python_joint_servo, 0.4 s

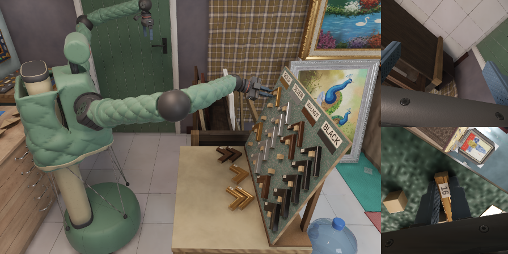R joints -43 121 41 103 33 -60 139, 914 -556 1109, 83 -47 -29, 53 52 67, 15. L joints 150 60 -120 108 124 -104 45, 608 377 1240, 0 0 -100, 0 100 0, 110. Torso joints 512. Base. Camera -27 -1444 1689, 40 75 -54, 88 -47 -1
right.servo_j([-0.759, 2.116, 0.715, 1.801, 0.578, -1.047, 2.419])
right.gripper.move(0.015)
left.servo_j([2.621, 1.042, -2.098, 1.888, 2.156, -1.811, 0.781])
left.gripper.move(0.110)
torso.move(0.512)
base.move(0.000, 0.000, 0.000)

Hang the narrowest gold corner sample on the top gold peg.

right.servo_j([-0.759, 2.116, 0.715, 1.801, 0.579, -1.047, 2.420])
right.gripper.move(0.038)
